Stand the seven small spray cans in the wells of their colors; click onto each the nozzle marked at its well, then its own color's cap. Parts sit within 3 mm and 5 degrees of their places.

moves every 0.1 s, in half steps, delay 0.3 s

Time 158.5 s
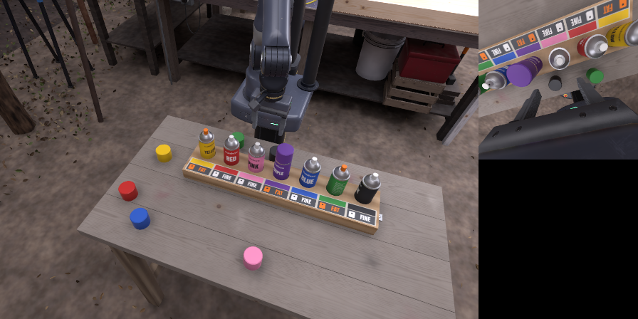C549 R524658426500600499408500538074e528543489

R446568565
R453576555
R466574539
R479568523
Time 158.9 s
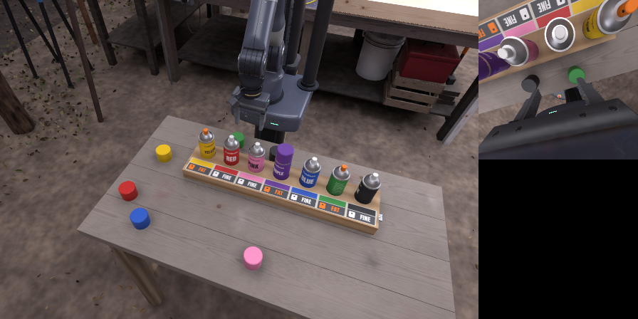C549 R511669443500600499408501538074e527543491

R489552511
R495534504
R499516503500500500500
hold
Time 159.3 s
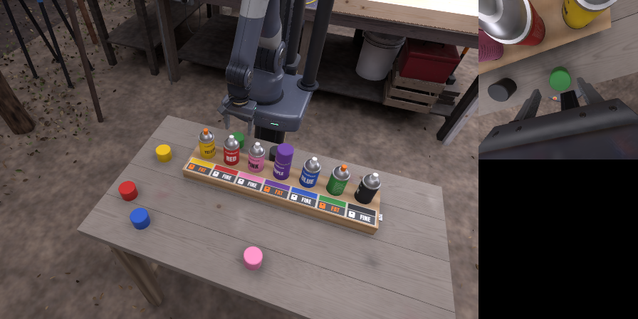C549 R504685452500600499408500538074e517547476

hold
R500500500
hold
R500504500
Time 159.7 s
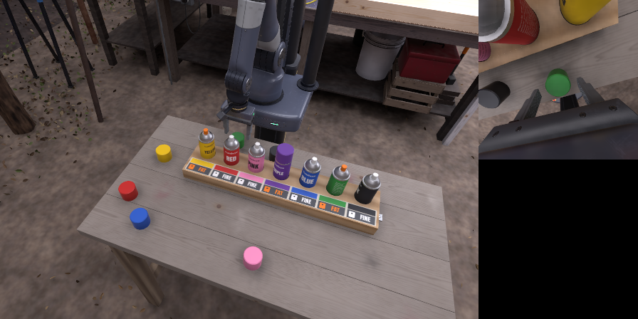C549 R503689452500600499408500538074e513549470

R498508501
R498512501
R500512500
R500510500
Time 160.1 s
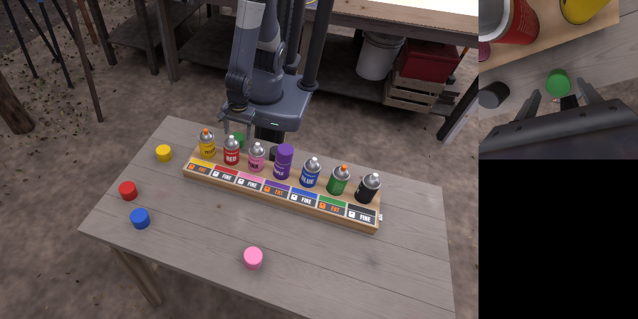C549 R503690452500600500408500538074e513549470

R500510500
R500510500
R501512502
R498512501
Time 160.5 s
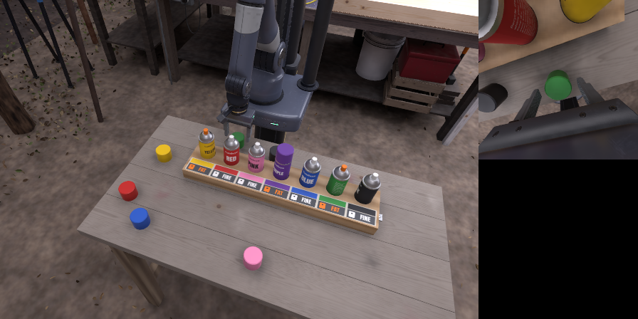C549 R503692452500600500408500538074e511551466

R498510501
R500510500
R500512500
R500512500
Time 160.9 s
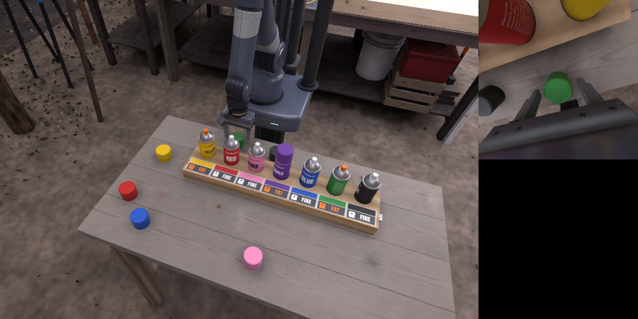C549 R503695452500600500408500538074e509553463

R501510502500500500471
R501508502
R499506503
R498504501
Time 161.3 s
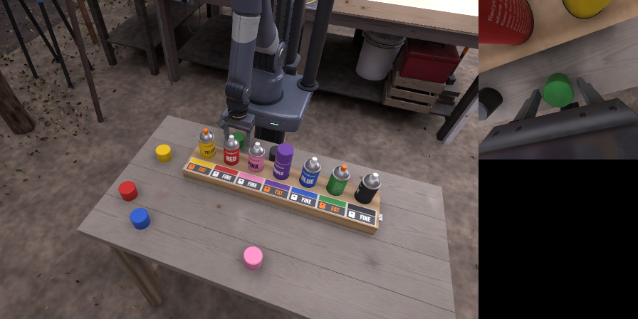C549 R503697452500600500408500538074e508555459

hold
hold
hold
hold
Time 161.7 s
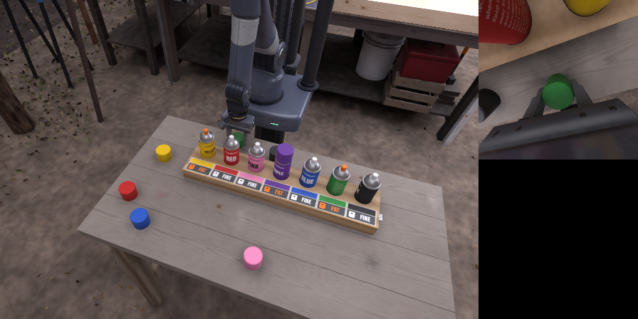C549 R503699452500600500408500538050e507556457

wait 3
R500500500
R502502499
hold
hold
R500498500
R500484500
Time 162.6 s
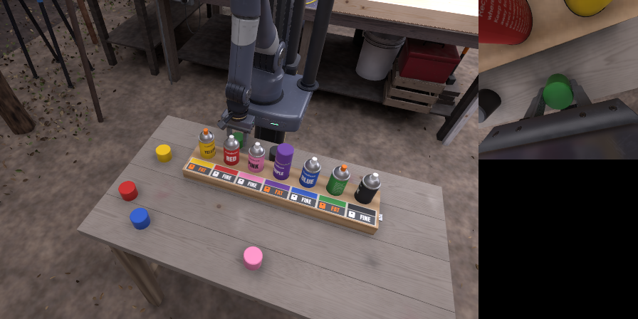C549 R503699452500600500408500538048e507556457

R502464499
R504438499
R509420496
R517410489
R523408482
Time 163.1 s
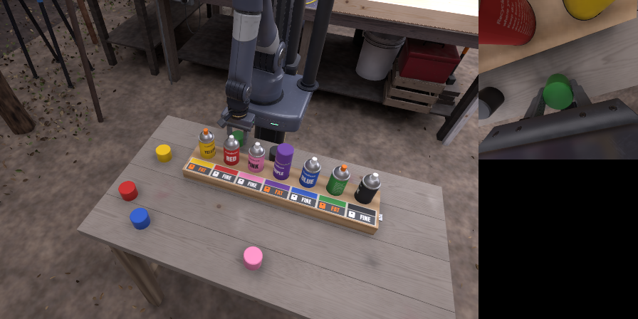C549 R504695452500600499408500538048e510553462

R535410475
R545416467
R555428459
R562440451
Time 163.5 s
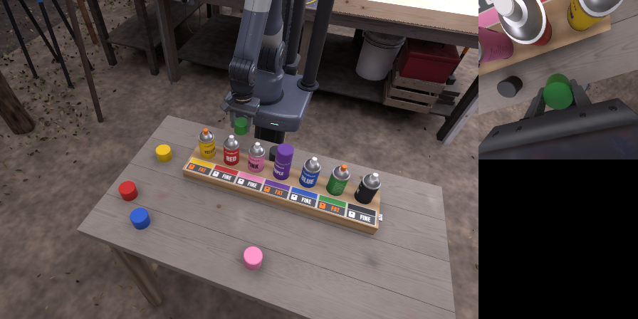C549 R507676449499600499408500538048e524544487

R570454444
R577466439
R581478437
R582486437
